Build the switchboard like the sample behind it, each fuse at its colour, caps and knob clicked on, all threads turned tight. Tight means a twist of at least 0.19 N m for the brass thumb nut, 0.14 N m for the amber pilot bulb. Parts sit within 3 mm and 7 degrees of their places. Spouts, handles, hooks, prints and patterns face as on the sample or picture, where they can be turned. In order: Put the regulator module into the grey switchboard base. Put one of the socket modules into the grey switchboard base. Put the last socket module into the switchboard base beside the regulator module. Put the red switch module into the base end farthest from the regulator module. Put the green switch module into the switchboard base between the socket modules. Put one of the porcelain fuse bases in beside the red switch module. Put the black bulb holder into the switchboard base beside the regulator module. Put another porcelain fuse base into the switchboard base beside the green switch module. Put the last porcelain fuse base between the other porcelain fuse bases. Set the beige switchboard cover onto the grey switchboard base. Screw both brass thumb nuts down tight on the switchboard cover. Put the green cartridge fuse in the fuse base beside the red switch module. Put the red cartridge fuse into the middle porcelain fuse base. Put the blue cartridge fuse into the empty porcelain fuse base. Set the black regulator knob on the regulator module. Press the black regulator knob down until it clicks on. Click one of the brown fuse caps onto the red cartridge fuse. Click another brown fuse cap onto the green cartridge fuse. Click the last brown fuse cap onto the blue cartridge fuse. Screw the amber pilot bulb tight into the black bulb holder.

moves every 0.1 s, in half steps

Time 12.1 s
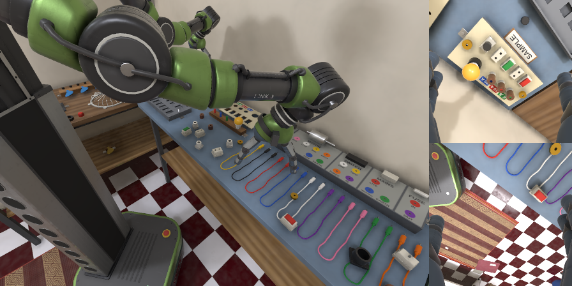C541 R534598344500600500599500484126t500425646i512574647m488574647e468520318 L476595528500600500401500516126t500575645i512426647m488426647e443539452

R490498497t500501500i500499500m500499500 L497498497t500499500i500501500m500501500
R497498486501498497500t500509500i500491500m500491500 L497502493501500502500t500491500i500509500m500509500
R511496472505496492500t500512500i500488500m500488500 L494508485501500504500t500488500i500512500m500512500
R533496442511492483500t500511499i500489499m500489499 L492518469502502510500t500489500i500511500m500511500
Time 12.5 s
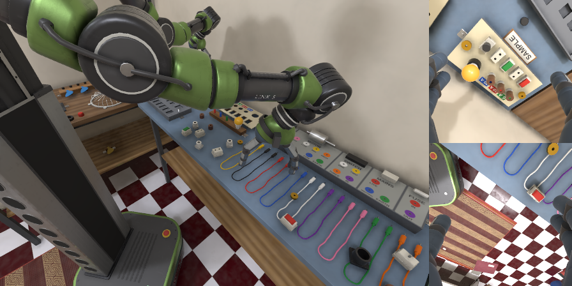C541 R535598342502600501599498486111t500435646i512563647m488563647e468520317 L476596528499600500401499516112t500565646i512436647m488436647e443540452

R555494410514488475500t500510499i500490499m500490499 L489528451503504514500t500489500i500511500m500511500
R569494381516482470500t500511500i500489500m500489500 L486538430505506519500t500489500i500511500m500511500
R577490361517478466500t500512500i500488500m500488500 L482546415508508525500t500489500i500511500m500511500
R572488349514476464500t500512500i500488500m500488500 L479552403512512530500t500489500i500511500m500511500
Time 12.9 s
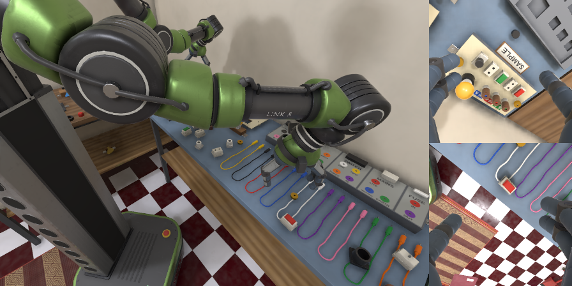C541 R547597325517598511599484494084t500448645i512550647m488550647e469521308 L474602517488599503403488519086t500552646i512449647m488449647e442544445

R566484343510474466500t500501500i500499500m500499500 L480556398516516530500t500500499i500500499m500500499
R555484339506472466500t500515499i500489500m500489500 L478558395521522531500t500486499i500510500m500510500
R545482334502470467500t500505500i500495500m500495500 L478556395525528527500t500497500i500504500m500504500
R533482331500468468500t500502500i500499500m500499500 L477552391527530526500t500496500i500505500m500505500
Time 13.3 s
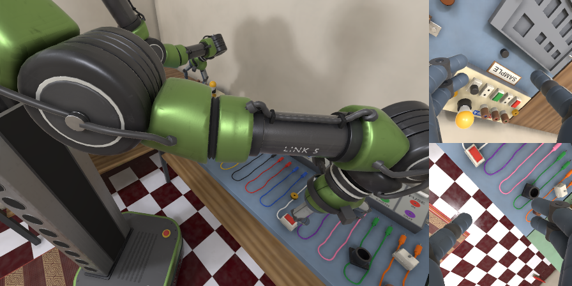C541 R557595300532593518594466508066t500458645i512542647m488542647e469522296 L471610502473595517409470527070t500544646i512456647m488456647e438551430

R521482329497468471500t500498500i500501500m500501500 L474546390528532523500t500483498i500514499m500514499
R510482327494468474500i500499500m500499500 L471540387528532521500t500499500i500501500m500501500
R499480327491468478500i500499500m500499500 L466536386526534518500t500504500
R488480326488468479500i500499500m500499500 L463534388527534513500
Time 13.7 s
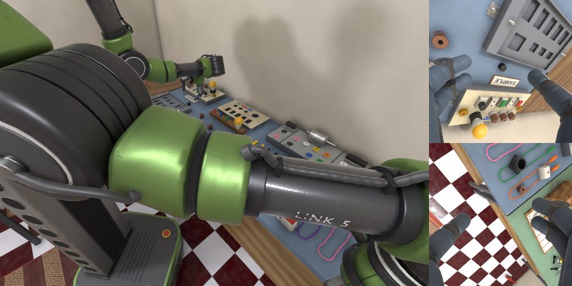C541 R560592274541588523585454525069t500457645i512542647m488542647e467523284 L467616485468588536419455537065t500542645i512459647m488459647e427556416

R478482328485466482500 L461530389524536508500t500504500
R466484331483466485500 L456530388524536501500
R458484332482468488500 L455530389520536496500
R448484334482468492500 L452532392516536492500
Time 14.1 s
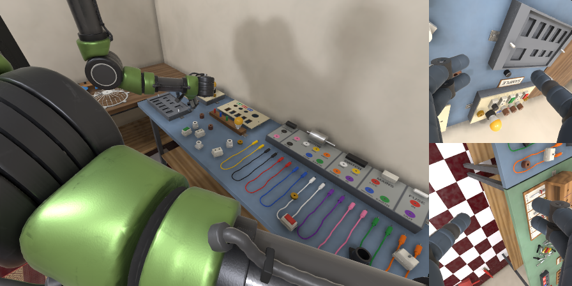C541 R556589247544587523575450543069t500457645i512542647m488542647e463524273 L461621468475581553428448546069t500544645i512458647m488458647e410557406

R439484337481468495500 L449534396509534486500
R429486341480468499500 L444536400502528482500
R423486346479470502500 L440538406494522479500
R415488348478470504500 L435542410485514478500
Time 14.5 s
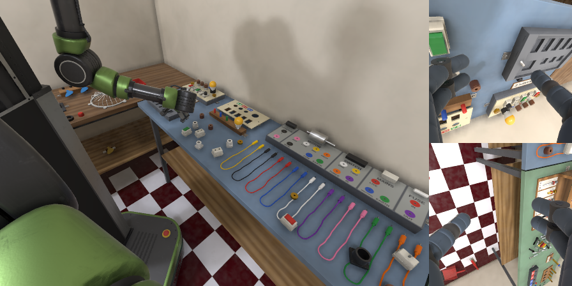C541 R546586222541589521566455560069t500457645i512542647m488542647e458524263 L453626453491582557431454556069t500544645i512458647m488458647e391554405

R408488353479472506500 L432544413479506478500
R401490356480472508500 L429544416475498480500
R396488360478472511500 L426542420472492483500
R389490365479474512500 L422540421469486486500
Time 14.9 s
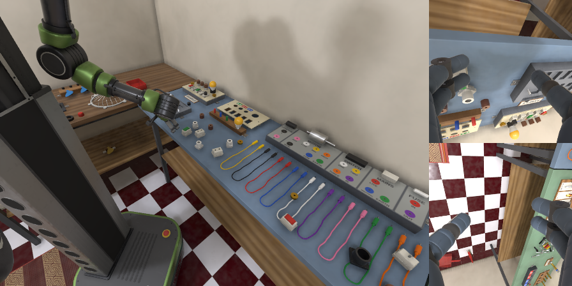C541 R531585200534593517557465575069t500457645i512542647m488542647e452525256 L442633440500589546427469560069t500544645i512458647m488458647e378550410

R386488368480474514500 L420538422468480489500
R382488374481476518500 L421536419463474489500
R377486378480476521500 L424534416461470489500
R373486384481476522500 L427532412458466491500
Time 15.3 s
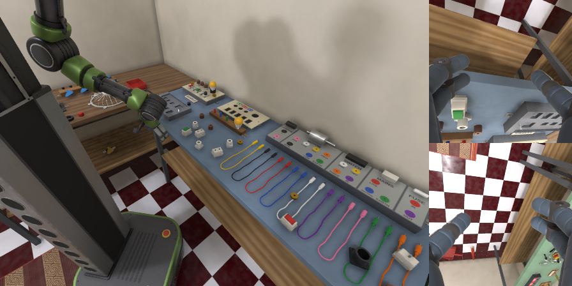C541 R512582180523597511549479585069t500457645i512542647m488542647e446526249 L430639427501596529417485554069t500544645i512458647m488458647e370546415

R368484388483478524500 L428528410458462491500
R367484395484480525500 L434522412459460494500
R367482402486482525500 L440514418464460497500
R384486417487484522500 L453508430470464499500
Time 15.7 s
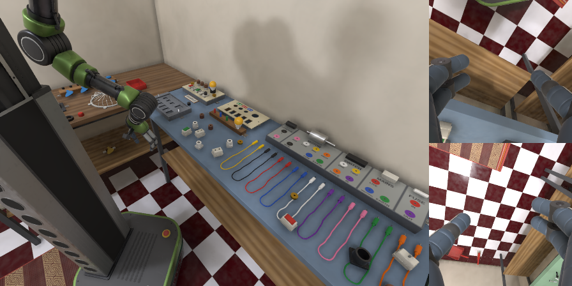C541 R492580164509599505541492591069t500457645i512542647m488542647e439527244 L420642414500600509407497538069t500544645i512458647m488458647e364542418

R405490434490486519500 L464504445477472501500
R436494456 L477502464485480499500
R463496476497496508500
hold
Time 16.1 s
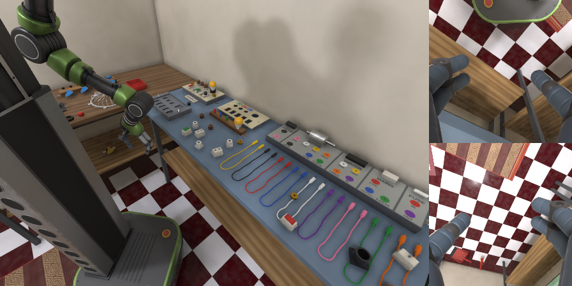C541 R482578157502600502537497593069t500457645i512542647m488542647e435527242 L417642409500600501404500528069t500544645i512458647m488458647e361541418

hold
hold
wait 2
R497504499
R497504497
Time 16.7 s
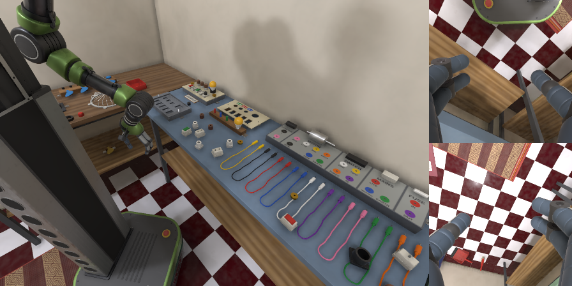C541 R481578157501600502537498593069t500457645i512542647m488542647e435527242 L417642409500600500404500527069t500544645i512458647m488458647e361541417

R497506497
hold
hold
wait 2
B501500505
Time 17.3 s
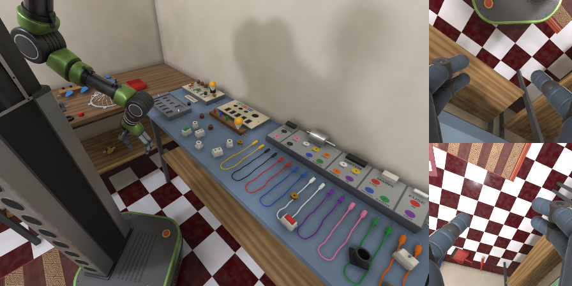C541 R481578157501600502537498593069t500457645i512542647m488542647e435527241 L417642409500600500404500528069t500544645i512458647m488458647e361541417

B504500515
R497502499 B507500527
B510500538
L501502497 B513500547
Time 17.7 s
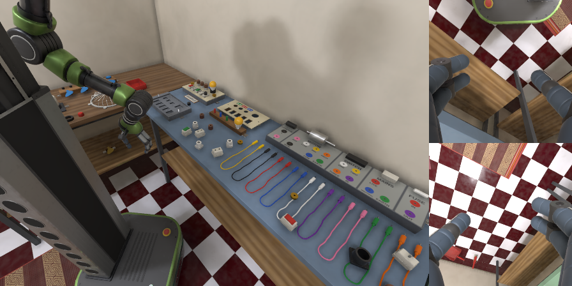C541 R496578163502600502530498595069t500457645i512542647m488542647e445527245 L415642410500600500402500521069t500544645i512458647m488458647e359541415

B516500557
B518500565
B519500571
B520500576
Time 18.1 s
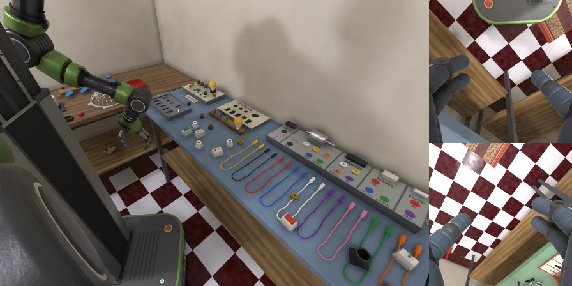C541 R537580185501600502513498599069t500457645i512542647m488542647e471528257 L413642414499600500400499503069t500544645i512458647m488458647e356540407

B521500581
B522501584
B523501584
B523501583
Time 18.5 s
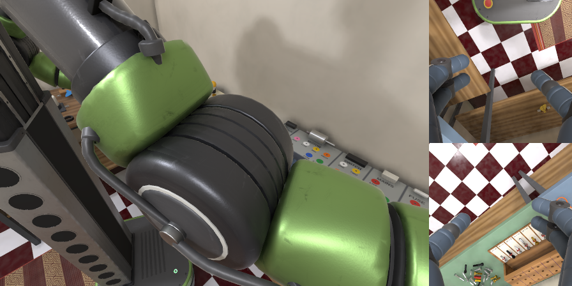C541 R581578225501600502489498599069t500457645i512542647m488542647e499529280 L406642418500600500402500480069t500544645i512458647m488458647e353540397

B522500580
B520500576
B519500571
B517500565
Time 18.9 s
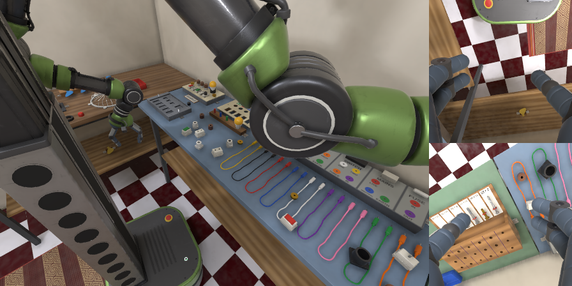C541 R614579270500600502468498595069t500457645i512542647m488542647e522529305 L402642420499600500409500459069t500544645i512458647m488458647e353540389

B515500557
B512500547
B510500536
R495500498 B507500526
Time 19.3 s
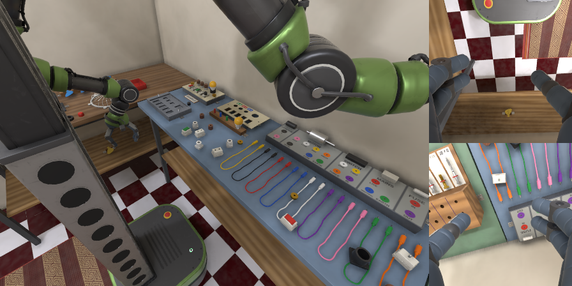C541 R629579303499600502455498589069t500457645i512542647m488542647e533529325 L397642421500600500416500446069t500544645i512458647m488458647e354540383

B504500515
hold
hold
hold
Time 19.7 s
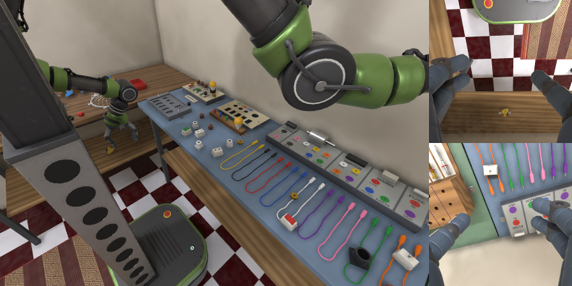C541 R631579309499600502452498588069t500457645i512542647m488542647e534529328 L396642421500600500417500444069t500544645i512458647m488458647e354540382

hold
hold
hold
R494500502 L498504501
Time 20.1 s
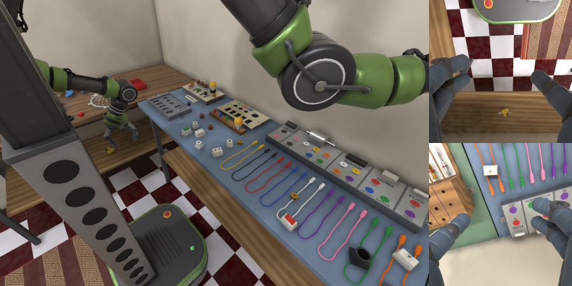C541 R631579309499600502452498588069t500457645i512542647m488542647e534529328 L396642421500600500417500444069t500544645i512458647m488458647e354540382

R494508500e516494507 L497510499e511518511
R493518498e516504507 L496522500e511530511
R493532498e516518507 L496536500e511544511
R496546500e516530507 L496548500e513556510
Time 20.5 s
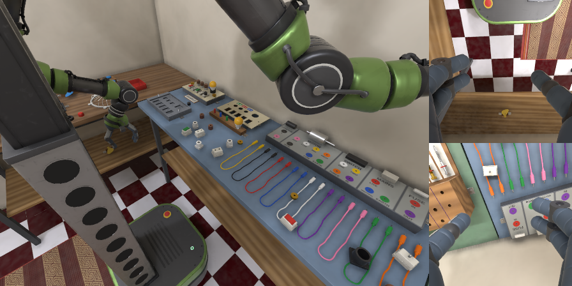C541 R631581309499600502452498588069t500457645i512542647m488542647e534531328 L396645421500600500417500444069t500544645i512458647m488458647e354542382

R496558500e516538507 L498562501e513566512
R496568500e516542507 L498570501e514572514
R496566500e516542507 L498572501e514572514
R496562500e516542507 L498566501e513570512
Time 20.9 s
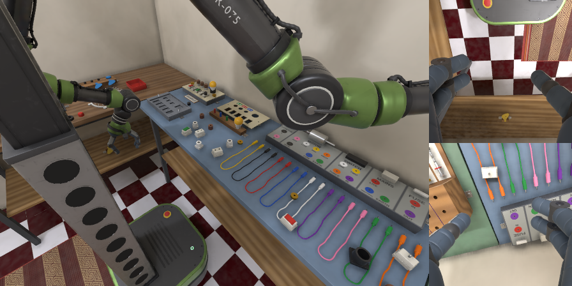C541 R631591309499600502452498588069t500457645i512542647m488542647e534540328 L396654421499600500417500444069t500544645i512458647m488458647e355551383

R496556500e516542507 L497558499e511568511
R496554500e516542507 L497558499e510568509
R496556500e516542507 L497560499e510568509
R496558500e516542507 L498562501e513568510
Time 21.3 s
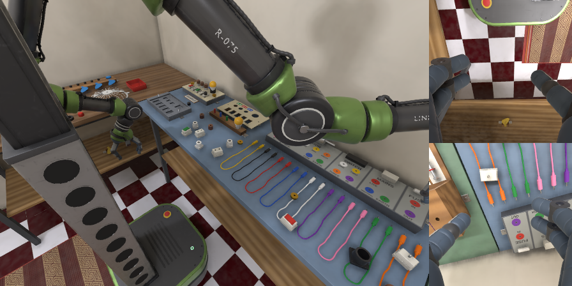C541 R631600308499600502452498588069t500457645i512542647m488542647e534549328 L396663421500600500417500444069t500544645i512458647m488458647e355560383

R496558500e516542507 L498560501e513568510
R496558500e516542507 L498560501e511568511
R496554500e516544507 L497558499e510566509
R494554500e516544507 L497558499e510568509
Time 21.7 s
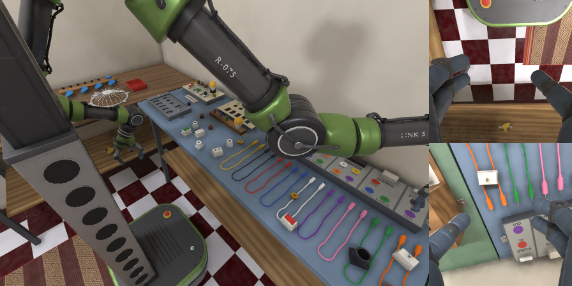C541 R631609308499600502452498588069t500457645i512542647m488542647e534558328 L396673421500600500417500444069t500544645i512458647m488458647e355569383

R494554500e516544507 L497558499e510568509
R496556500e516544507 L498560501e510568509
R496558501e516544507 L498562501e510568509
R496558501e516544507 L498562501e512568508
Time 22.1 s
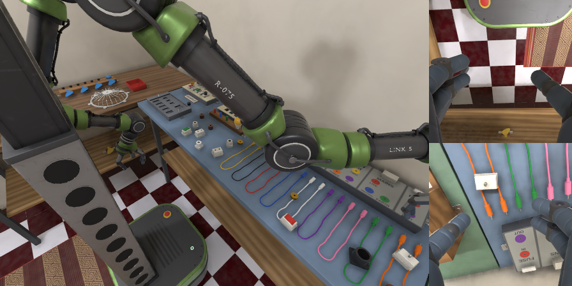C541 R631618308499600502452498588069t500457645i512542647m488542647e534567328 L396682421500600500417500444069t500544645i512458647m488458647e355578383

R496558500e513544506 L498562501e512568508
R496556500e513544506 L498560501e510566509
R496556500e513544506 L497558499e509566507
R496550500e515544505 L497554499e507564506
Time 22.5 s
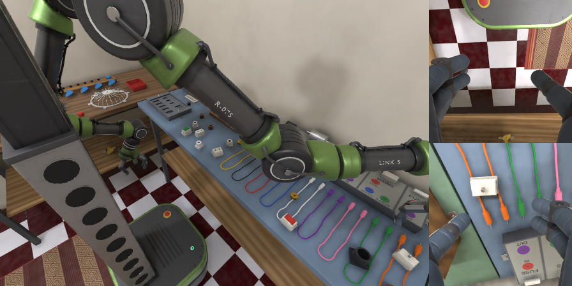C541 R631627309499600502452498588069t500457645i512542647m488542647e534576328 L396691421500600500417500444069t500544645i512458647m488458647e355587383

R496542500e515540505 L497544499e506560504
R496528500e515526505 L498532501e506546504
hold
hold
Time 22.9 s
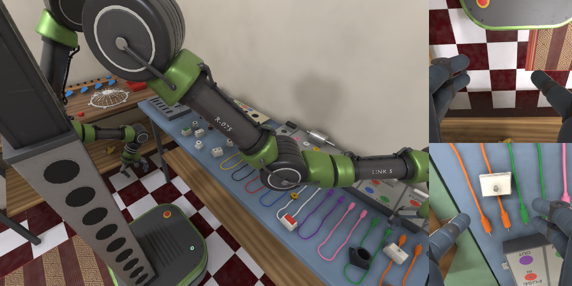C541 R631633308499600502452498588069t500457645i512542647m488542647e535583328 L396696421500600500417500444069t500544645i512458647m488458647e354594382

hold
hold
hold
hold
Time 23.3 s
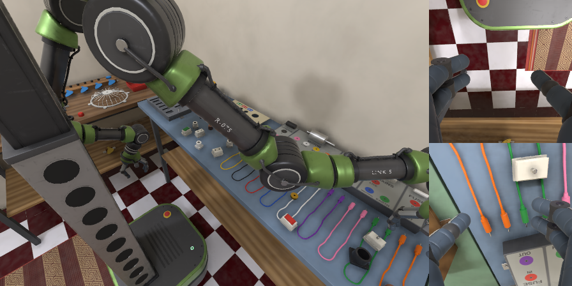C541 R631633308499600502452498588069t500457645i512542647m488542647e535583328 L396696421500600500417500444069t500544645i512458647m488458647e354594382

R492502501t500501500i500499500m500499500
R477508507t500505500i500495500m500495500
R456520513500498500500
R433534520498496501500t500505500i500495500m500495500
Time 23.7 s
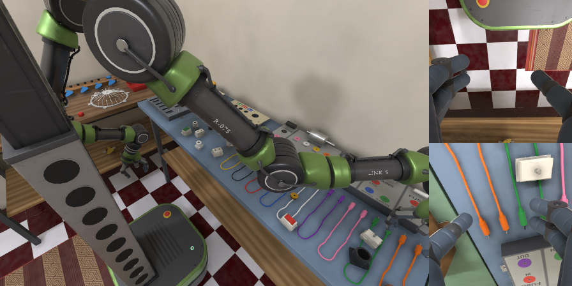C541 R628634309499600502452498588062t500460645i512539647m488539647e532585329 L396696421500600500417500444069t500544645i512458647m488458647e354594382

R423546522t500505500i500495500m500495500
R436556518498496501500t500505500i500495500m500495500
R459558512t500505500i500495500m500495500
R481544505t500505500i500495500m500495500
